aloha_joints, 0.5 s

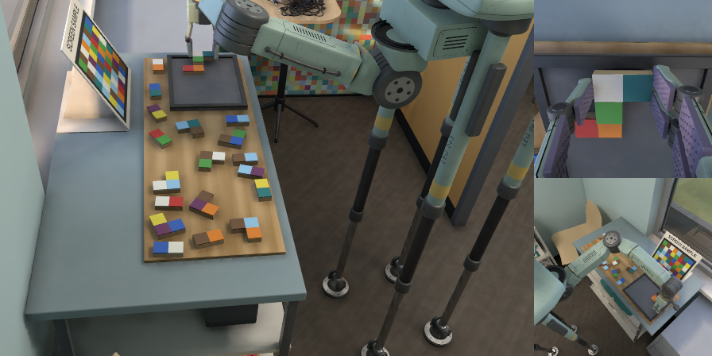R joints 9 109 94 92 72 86 2, 531 -447 54, 0 1 -100, -98 20 0, 55. Torso joints 583. Base. Camera 943 936 879, -32 -68 -66, -93 35 9
[0.156, 1.896, 1.633, 1.605, 1.248, 1.506, 0.038, 0.46, 0.583, 0.000, 0.000, 0.000]

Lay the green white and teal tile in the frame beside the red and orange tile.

[0.157, 1.885, 1.645, 1.613, 1.261, 1.493, 0.033, 0.38, 0.583, 0.000, 0.000, 0.000]
